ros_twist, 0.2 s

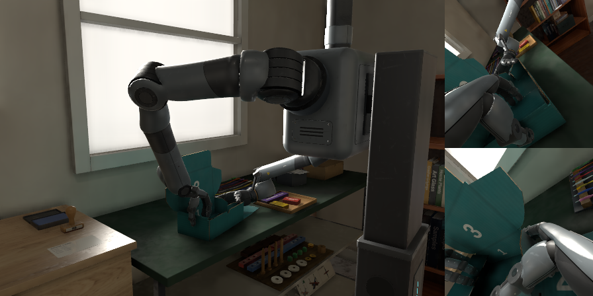R 542 -146 846, -15 97 -20, 98 11 -17, 96, tips 35 -31 113, 31 120 116, 6 117 123, -12 33 67. L 497 34 865, 3 -12 -99, -12 99 -12, 57, tips 17 -10 124, 27 -83 124, 6 -83 124, -13 -40 67. Base. Camera -291 869 1296, 63 -76 -16, -77 -63 0

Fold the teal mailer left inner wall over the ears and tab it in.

right_twist: {linear: {x: 0.000, y: 0.000, z: 0.000}, angular: {x: 0.00, y: 0.00, z: 0.00}}
right_gripper: {position: 0.096}
right_thumb: {thumb_x: 0.000, thumb_y: 0.000, thumb_z: 0.000}
right_index: {index_x: 0.000, index_y: 0.000, index_z: 0.000}
right_middle: {middle_x: 0.000, middle_y: 0.000, middle_z: 0.000}
right_ring: {ring_x: 0.000, ring_y: 0.000, ring_z: 0.000}
left_twist: {linear: {x: -0.001, y: 0.008, z: -0.010}, angular: {x: 0.09, y: 0.04, z: 0.08}}
left_gripper: {position: 0.053}
left_thumb: {thumb_x: 0.000, thumb_y: 0.008, thumb_z: 0.000}
left_index: {index_x: 0.000, index_y: -0.001, index_z: 0.003}
left_middle: {middle_x: 0.000, middle_y: 0.000, middle_z: 0.000}
left_ring: {ring_x: 0.000, ring_y: 0.000, ring_z: 0.000}
cmd_vel: {linear: {x: 0.000, y: 0.000}, angular: {z: 0.00}}
